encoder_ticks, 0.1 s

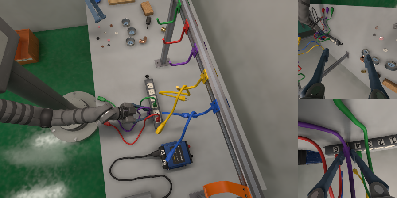R joints 23 -1 3 91 28 -71 7, 728 -226 54, 81 11 -57, -14 99 0, 20. L joints 61 83 -60 126 -98 57 -148, 489 265 232, 44 -55 -71, 1 79 -61, 124. Camera 685 -451 910, 5 34 -94, 100 -6 3
2307,2036,2084,3089,2368,1243,2130,20,2737,2991,1367,3478,930,2691,366,124

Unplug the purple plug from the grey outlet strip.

2304,2037,2084,3088,2367,1248,2129,52,2737,2991,1367,3478,930,2692,366,124
